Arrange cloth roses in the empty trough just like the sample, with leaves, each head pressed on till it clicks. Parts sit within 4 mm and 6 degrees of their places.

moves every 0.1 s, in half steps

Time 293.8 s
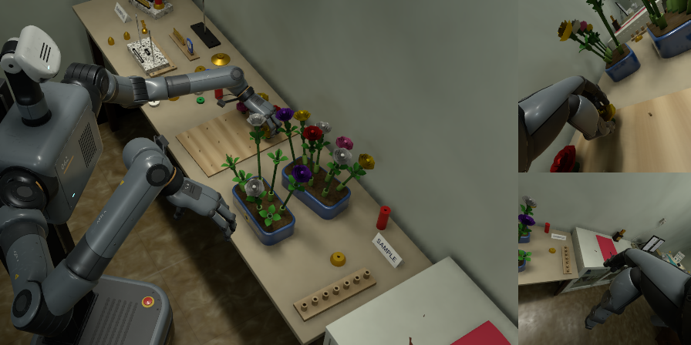C549 R472767449500600500598500480096t517487622i529606623m506607625r482607621e399762393 L511879630527595482421532552034t517476623i526427624m506425624r487459559e402824617

L500440498502504500500e486482522
L499416494504510502500t503477493i499514497m500513496r500499498e485472532
L496402486504514504500
L494396479507516505500
L491396473507516505500
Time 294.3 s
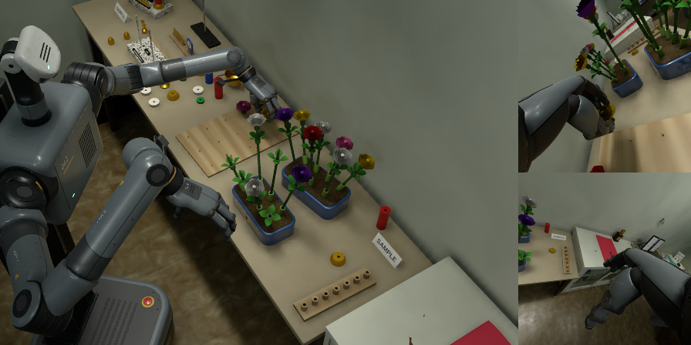C549 R472767449500600500598500480096t517487622i529606623m506607625r482607621e399762393 L510855627523596484426527562032t517475623i526428624m506425624r486458556e399817624

L490398467506514503500
L490400461504514504500
L489402457504516504500
L491402453506516503500
L490406447507516505500
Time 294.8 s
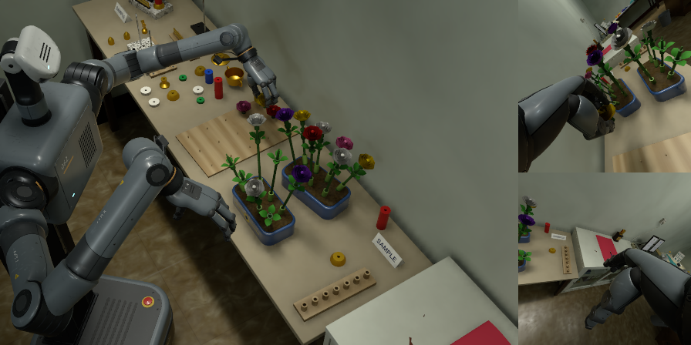C549 R472767449500600500598500480096t517487622i529606623m506607625r482607621e399762393 L506828615518598488435521573032t517475622i526428624m506426624r486458556e399809630

L489410441507514505500
L489412437504514504500
L490416433504516504500
L492422426506516503500
L495428420506514503500e537456506
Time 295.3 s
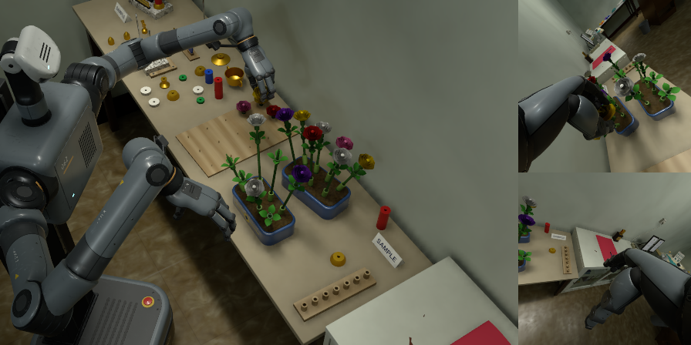C549 R472767449500600500598500480096t517487622i529606623m506607625r482607621e399762393 L503807599513599491444515582032t517475622i526428624m506426624r486458556e405800633

L500436413505514506500
L504446407505516506500
L507458401506516503500
L513470398506514503500
L514482396504514504500
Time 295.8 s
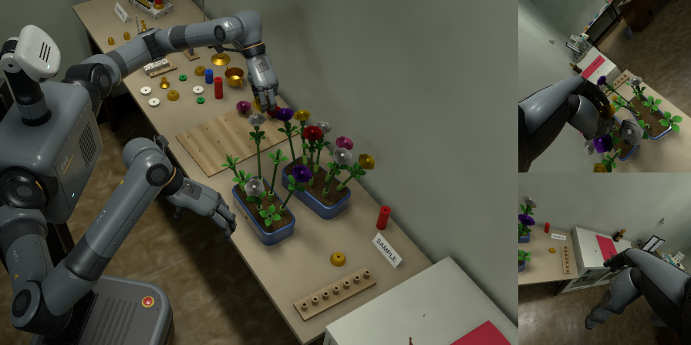C549 R472767449500600500598500480096t517487622i529606623m506607625r482607621e399762393 L504794571507600497457506590032t517475622i526428624m506426624r486458556e420789631

L516496394504516502500
L518510391504516502500
L520520393504514504500
L518528395506514503500
L517538397506514503500
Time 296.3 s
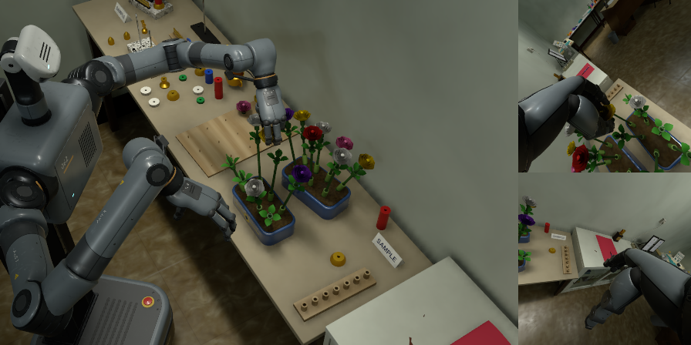C549 R472767449500600500598500480096t517487622i529606623m506607625r482607621e399762393 L508797545504600502468499595032t517475622i526428624m506426624r486458556e438788618

L515546400504516502500
L511552404504516502500t502479494m500513496r500499500
L508556407504514504500
L506560409506514503500
L502564411506516501500
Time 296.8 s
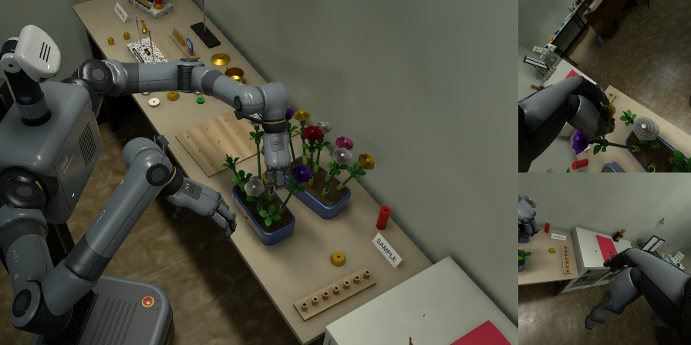C549 R472767449500600500598500480096t517487622i529606623m506607625r482607621e399762393 L511813517501600509484492598032t517475623i526428624m506426624r486457556e450792600

L501564417504514502500
L498562428504512502500
L496550450504510502500
L498538480
L500522498
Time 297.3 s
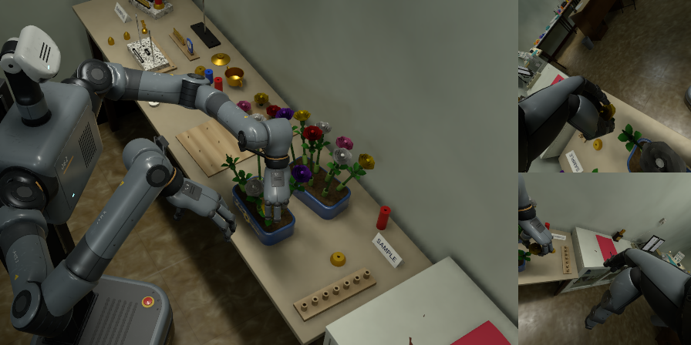C549 R472767449500600500598500480096t517487622i529606623m506607625r482607621e399762393 L511826504500599512492488599032t517475623i526428624m506426624r486457556e454796587

L498510504
hold
hold
hold
L498512504
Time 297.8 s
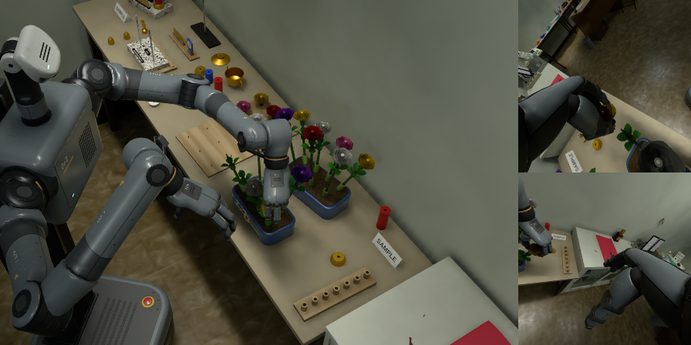C549 R472767449500600500598500480096t517487622i529606623m506607625r482607621e399762393 L510827504500599512492488599034t516477623i526428624m506426624r486457556e454797588

L497522510
L497524512t502475493
L499518510
L498512504
hold
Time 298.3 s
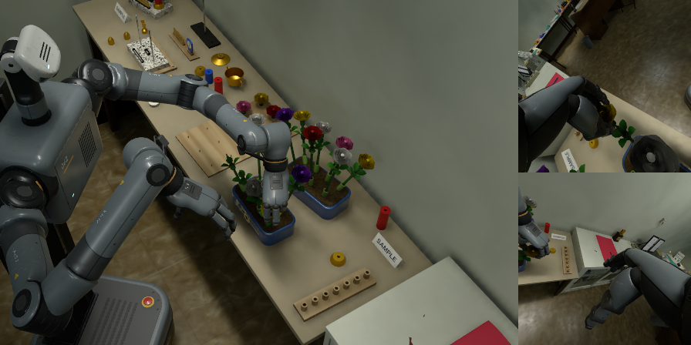C549 R472767449500600500598500480096t517487622i529606623m506607625r482607621e399762393 L510832507500599512492488599036t515479623i526427624m506425625r486457556e452799590

hold
hold
L500498502
L500500502
L500504504
L500506504t504472492i499514497m500514496
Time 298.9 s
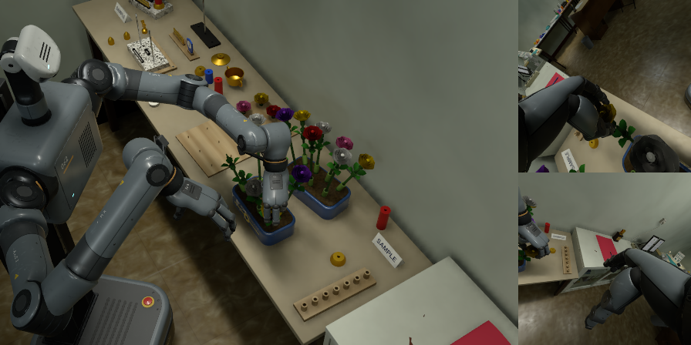C549 R472767449500600500598500480096t517487622i529606623m506607625r482607621e399762393 L510832507500599512492488599038t515480624i526427625m506424625r486457556e452799590

L500504504
L500504504
L498506504
L498508504
L500508504
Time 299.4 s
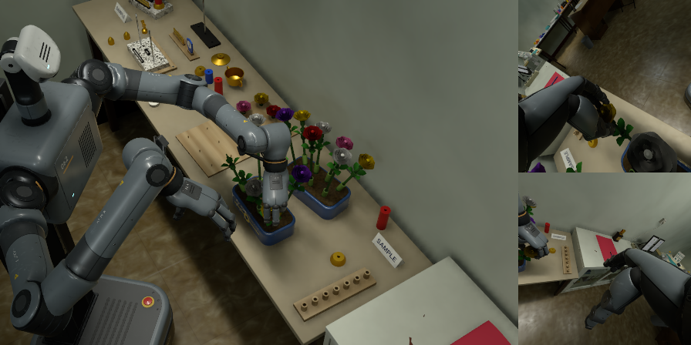C549 R472767449500600500598500480096t517487622i529606623m506607625r482607621e399762393 L510834508501599512492488599039t516480624i526426625m506423625r486457556e451800591

L500508504
L500510504
L499512506t505472493
L500498500
hold
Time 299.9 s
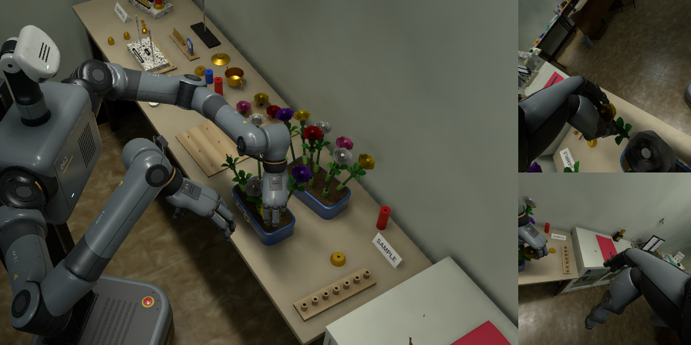C549 R472767449500600500598500480096t517487622i529606623m506607625r482607621e399762393 L510834508501599512492488599040t517480624i526425625m506423625r486457556e451800591

hold
hold
hold
hold
L500506502
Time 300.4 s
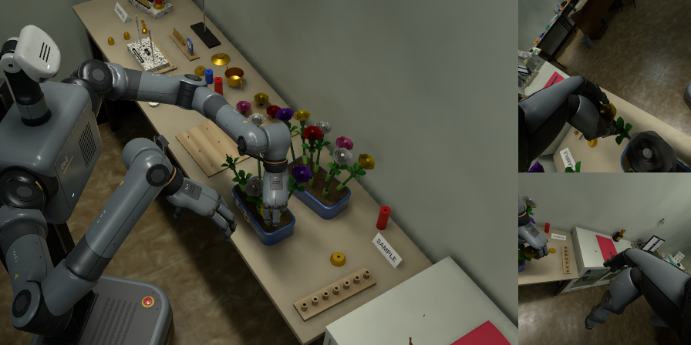C549 R472767449500600500598500480096t517487622i529606623m506607625r482607621e399762393 L510834508500599512492488599040t517480624i526425625m506423625r486457556e451800591

L501512506
L499514508
L499516510
L501514508
L501514508502500502500
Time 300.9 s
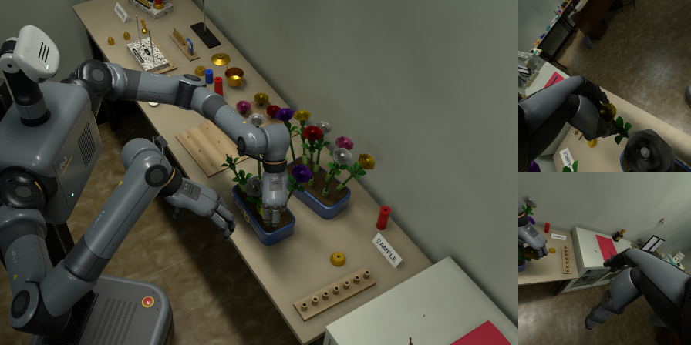C549 R472767449500600500598500480096t517487622i529606623m506607625r482607621e399762393 L510835508501599511492489599039t517480624i526425625m506423625r486457556e451801591

hold
hold
L500504502t502486497i500508499m500508498
L500496498t500501500i500501500m500501500
Li500499500m500499500
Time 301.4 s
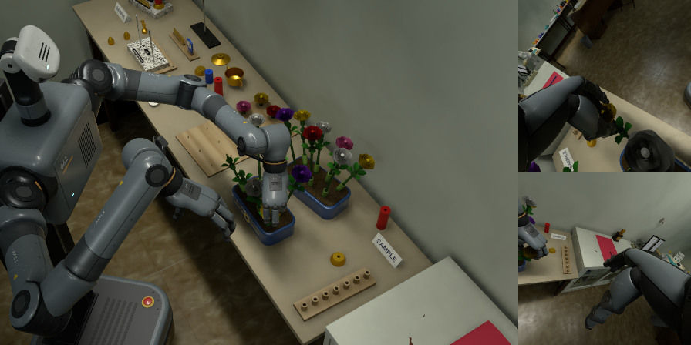C549 R472767449500600500598500480096t517487622i529606623m506607625r482607621e399762393 L510835508500599512492488599041t517481624i526425625m506422625r486457556e451801591

Lt500501500i500498500m500498500
Lt500501500i500498500m500498500
L498494498t500502500i500497500m500498500
L500478498t500509500i501492500m500492500r500502504
R500500500 L501462494t500509500r500503506
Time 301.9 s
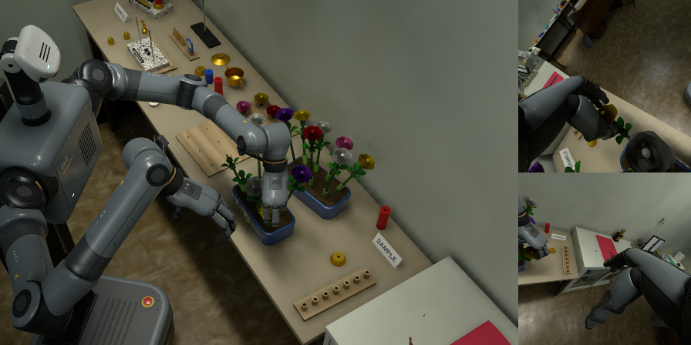C549 R472767449500600500598500481096t517487622i529606623m506607625r482607621e399762393 L510833508500599512492488599050t517485624i527420625m506418625r486457557e451800591

L501454494m500496500r500503507
L499450494m500501500r500501506
L498446502498494500500t500501500r500500504
L498442514498486496500
L495444547497478494500r500500501
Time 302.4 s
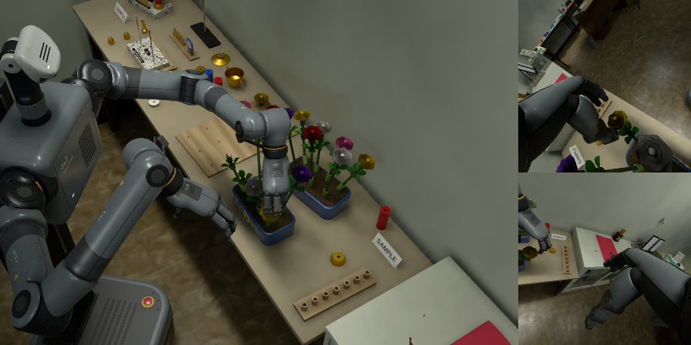C549 R472767449500600500598500480096t517487622i529606623m506607625r482607621e399762393 L510821508500599511489489599061t517492624i527415625m506415625r487460565e453795592

L494446575497470494500r500500501
L491452596495466492500t500499500
L490458604495466492500
L490466606497466492500
R500500500 L490472606497464492500
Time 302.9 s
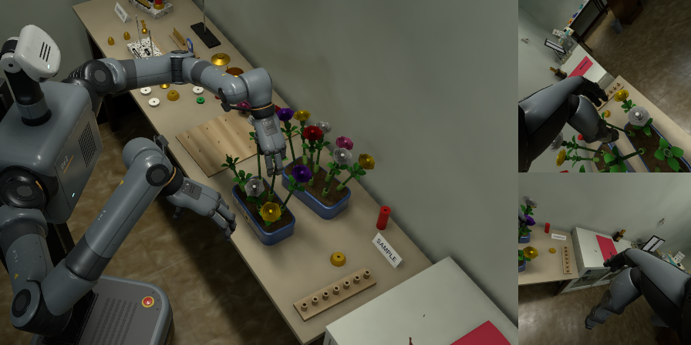C549 R472767449500600500598500481096t517487622i529606623m506607625r482607621e399762393 L508807533505600508458495590060t517492624i527415625m506415625r487460567e441793612

L488476606497464492500
L488480608497466492500
L488482608497466492500
L486484610497466492500
L486488610497464492500
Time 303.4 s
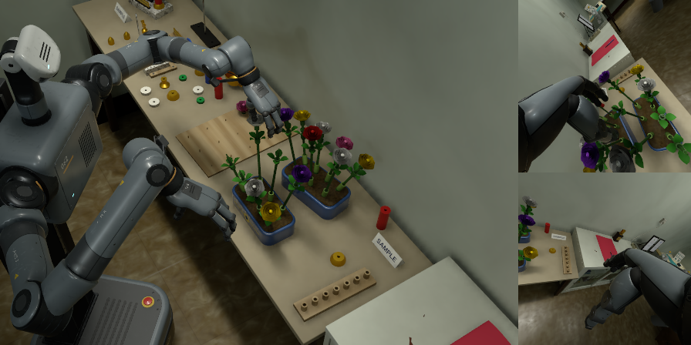C549 R472767449500600500598500481096t517487622i529606623m506607625r482607621e399762393 L505801563511599506430503572060t517491624i527415625m506415625r487460567e420789630

L484492608495464492500
L484502608497466492500
L484514606497466494500
L488532604497464494500
L491548600497464492500
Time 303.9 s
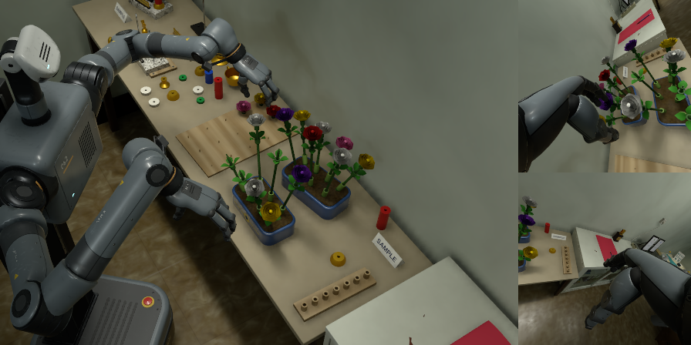C549 R472767449500600500598500480096t517487622i529606623m506607625r482607621e399762393 L501803591516599506411512545060t517491624i527415625m506415625r487460567e399796636

L496564591497464492500
L501574584497464492500
L507580582497464492500
L509580579497464492500
L511580577497466492500
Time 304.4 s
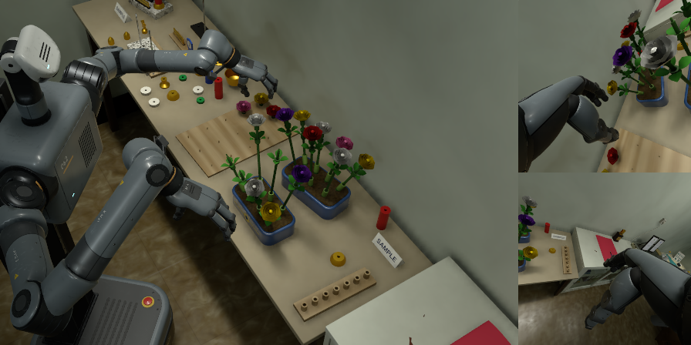C549 R472767449500600500598500480096t517487622i529606623m506607625r482607621e399762393 L503822615521597508403520513060t517491624i527415625m506415625r487460567e385808632

L512582575497466492500
L514582575497464490500
L514582575497464490500
L514582573497466492500
L516582573497464492500
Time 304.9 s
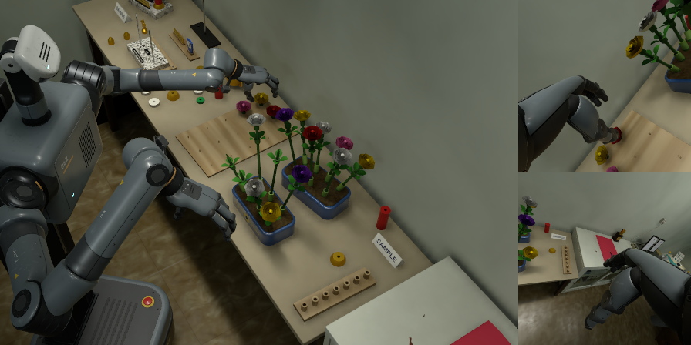C549 R472767449500600500598500480096t517487622i529606623m506607625r482607621e399762393 L506841634525596512405526483060t517491624i527415625m506415625r487460567e383820623

L518582572497464490500
L518582570497466490500
L517576560497470492500
L515564547497474494500
L513550527500484496500
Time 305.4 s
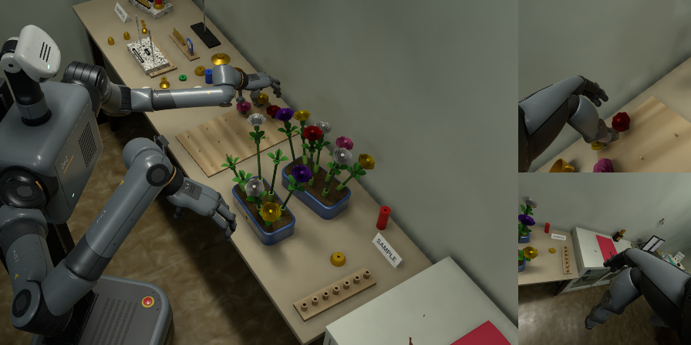C549 R472767449500600500598500480096t517487622i529606623m506607625r482607621e399762393 L511863654527595516418532453060t517491624i527415625m506415625r487460567e391830612

L511536511500492498500
L506520503
L504506500
hold
hold
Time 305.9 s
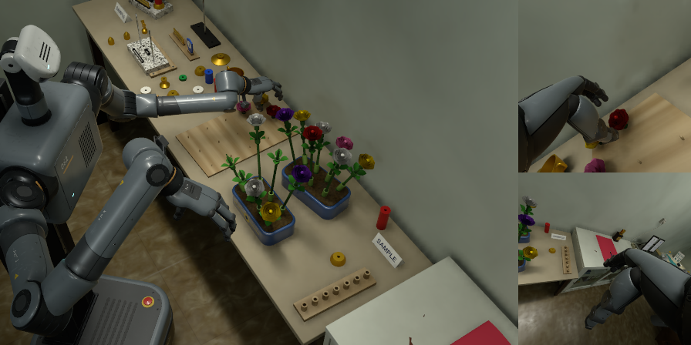C549 R472767449500600500598500480096t517487622i529606623m506607625r482607621e399762393 L513868655527595517420532450060t517491624i527415625m506415625r487460567e394832609

L506516499500504500500
L512532501500506500500
L515540504
L513538507
L511536507
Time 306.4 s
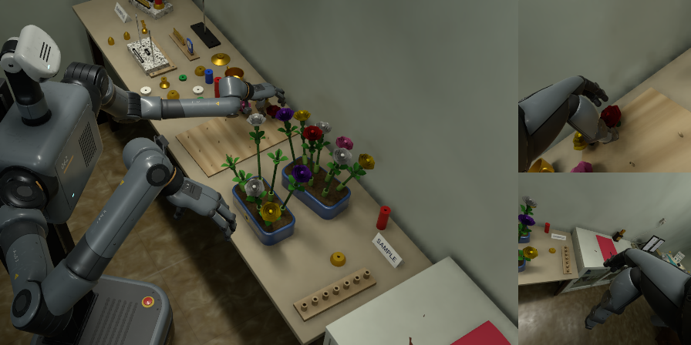C549 R473767449500600500598500480096t517487622i529606623m506607625r482607621e399762393 L516877656528595516418532452060t517491624i527415625m506415625r487460567e397832608

L509532505
L504520502
L502506500
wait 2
Lt500498500i500502500m500503500
L500500500500502500500t500496500i500504500m500505500
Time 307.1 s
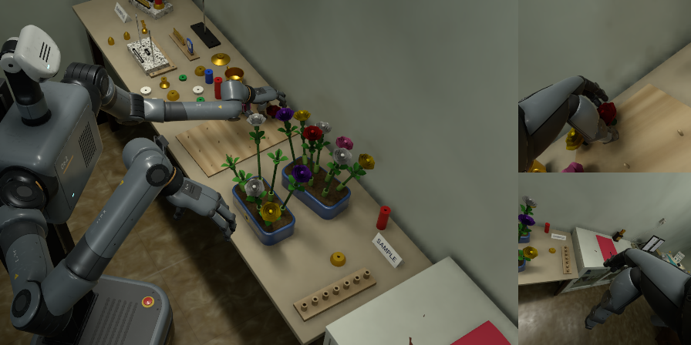C549 R472767449500600500598500480096t517487622i529606623m506607625r482607621e399762393 L517880657528595516418532452060t517491624i527415625m506416625r487460567e400832606

Lm500505500
Lt500496500i500504500m500506500
Lt500496500i500505500m500506500
Lt500496500m500506500
Lt500496500i500505500m500500499
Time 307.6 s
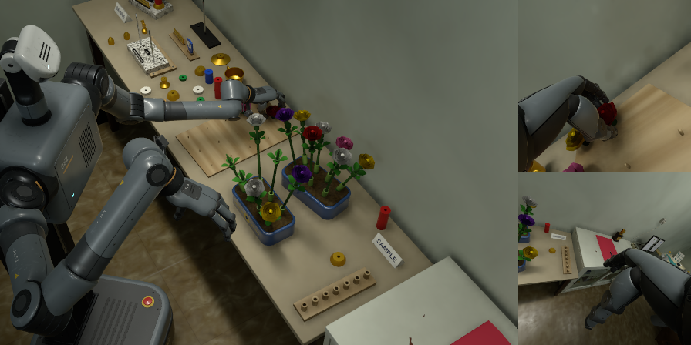C549 R472767449500600500598500480096t517487622i529606623m506607625r482607621e399762393 L517880657528595516418533453047t517485624i526422625m506423625r487460567e400832607

Lt500496500i499506500
Lt500500499i500501500m500502499
Lt501491499i500505499m500507499r500500499
Lt501481497i499510498m500512498r500500497
Lt502474494i499514497m500514496
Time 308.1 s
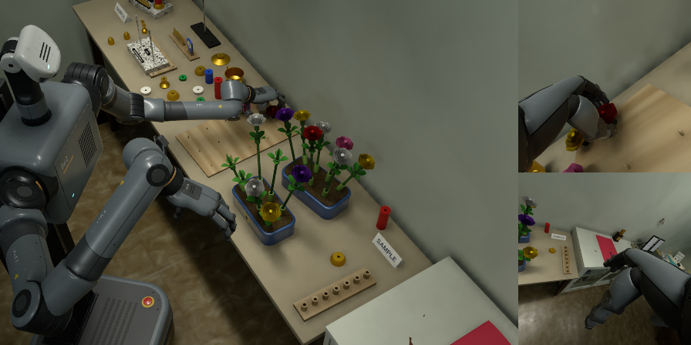C549 R472767449500600500598500480096t517487622i529606623m506607625r482607621e399762393 L517880657528595516418532453041t517482623i526424625m506424625r487460565e400832607

Lr500500497
Lt502475494i499515497m500515496r500500497
Lr500500497
Lr500500497
Lt503477494r500500497
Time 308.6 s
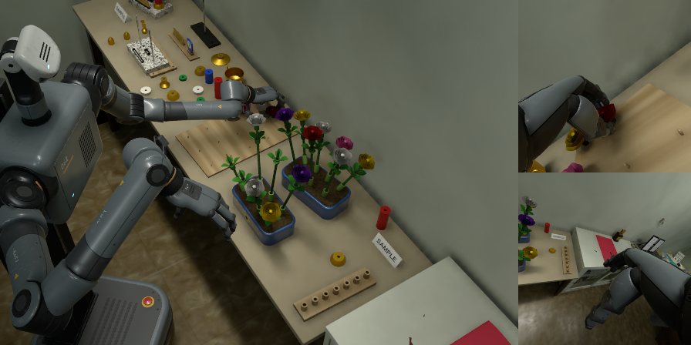C549 R472767449500600500598500480096t517487622i529606623m506607625r482607621e399762393 L517880657528595516418532453035t516478623i526428624m506428624r487460561e400832607

L500496500
L500482500r500499498
L500464498500502500500
L499444490500508500500
L496430478500514500500r500499499
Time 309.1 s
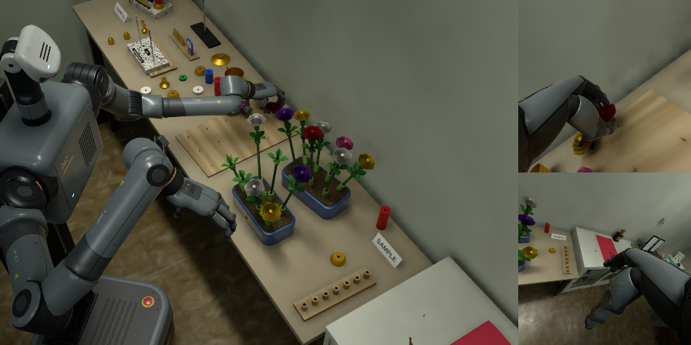C549 R473767449500600500598500480096t517487622i529606623m506607625r482607621e399762393 L517873656528595516417532455032t516477623i526428624m506429624r487459558e397831610

L492416465498520500500
L491406455496524500500e462460555
L490402451496524502500e468454554
L492404447496524502500e475454547
L492406443498524502500e482454540
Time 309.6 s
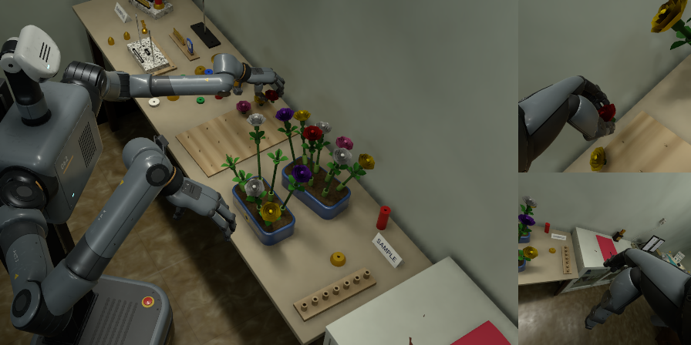C549 R472767449500600500598500480096t517487622i529606623m506607625r482607621e399762393 L514849644530595508409531472032t516477623i526428624m506429624r487458557e389821622

L491408441498524502500
L493410438496524500500
L493412436496524500500
L494414432496524502500
L494418428496524502500
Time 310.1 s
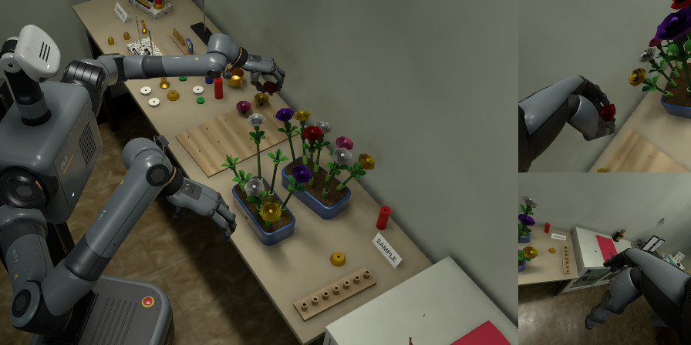C549 R472767449500600500598500480096t517487622i529606623m506607625r482607621e399761393 L512825626530595499405530492032t516477623i526428624m506429624r487458557e387810630

L495422424496524500500
L497426422498524500500
L499428418498524502500
L500432413496524502500
L504440411496524502500
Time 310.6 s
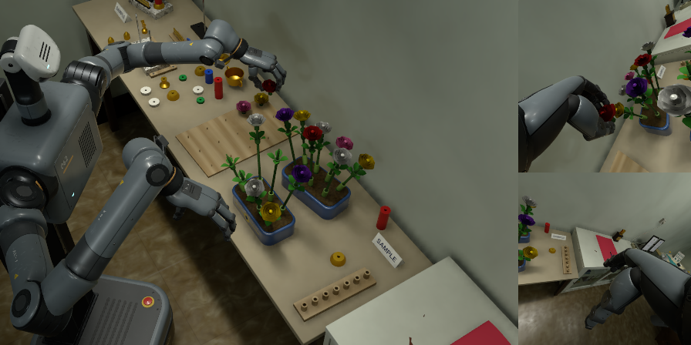C549 R472767449500600500598500480096t517487622i529606623m506607625r482607621e399761393 L511805604528596491405529513032t516477623i526428624m506429624r487458557e394803634

L508446409496524500500
L511452404498524500500e551464504
L513460402498524500500
L517468399496524500500
L521476397496524500500
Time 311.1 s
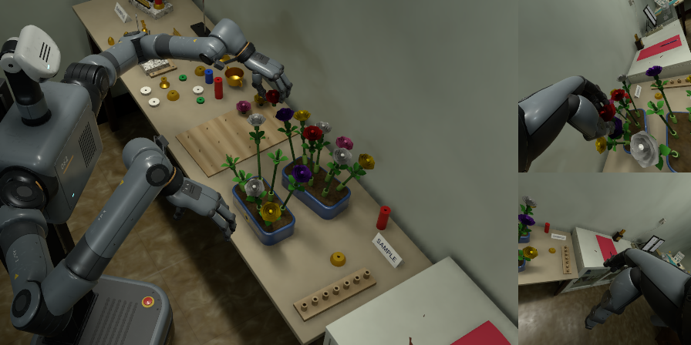C549 R472767449500600500598500480096t517487622i529606623m506607625r482607621e399762393 L513793577524596484410528534032t516477623i526428624m506429624r487458557e409794634

L525490397496524500500
L525506399496524500500
L520524411496522500500
L514540430496518500500
L505550459498512500500
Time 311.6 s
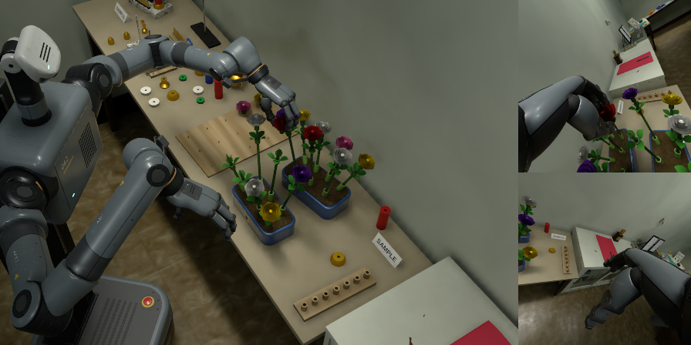C549 R473767449500600500598500480096t517487622i529606623m506607625r482607621e399762393 L518795554519596478418528550032t516477623i526428624m506429624r487458557e424793627

L500546484498508500500
L498528496
hold
hold
L500500500
